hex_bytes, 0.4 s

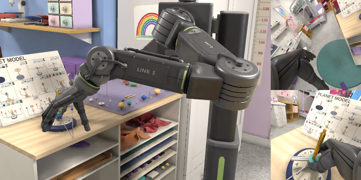R -318 463 1276, -24 90 -36, -83 0 56, 15, tips 13 20 104, 13 57 105, 6 38 52, -8 35 47, -18 35 42. L -164 309 744, 0 100 0, 100 0 -8, 81, tips 13 10 103, 18 -89 104, 3 -90 105, -11 -90 102, -24 -88 86. Base. Camera 525, 1 27 96, 100 -2 0

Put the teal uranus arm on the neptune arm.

800800800800800800BF980275E81C7F188381C8007F38278008008007FC7F381B800800800800800800000800800800800800800800800800800800800800800800800800800
